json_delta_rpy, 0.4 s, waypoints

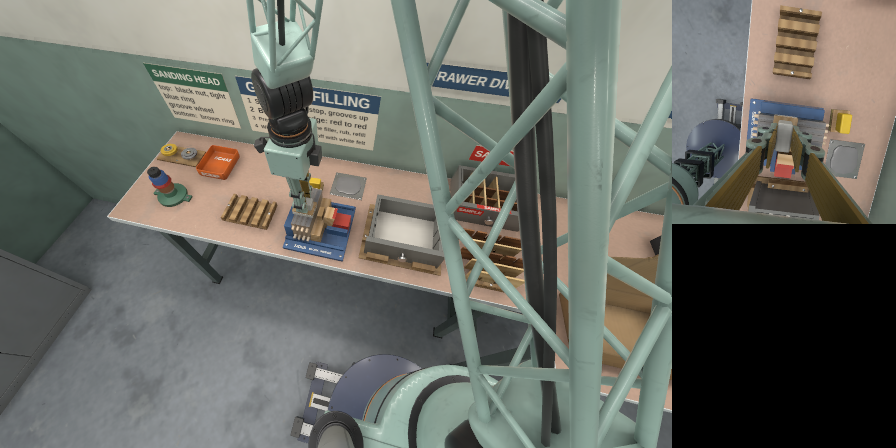R 478 425 134, 0 -1 -100, 100 0 0, 24. Camera 46 226 761, 51 12 -85, 23 -97 0

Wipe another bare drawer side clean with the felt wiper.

{"arm": {"position": {"x": 69.3, "y": -1.6, "z": -4.0}, "rotation": {"roll": -0.7, "pitch": -0.8, "yaw": 0.0}, "grip": 0.07}}
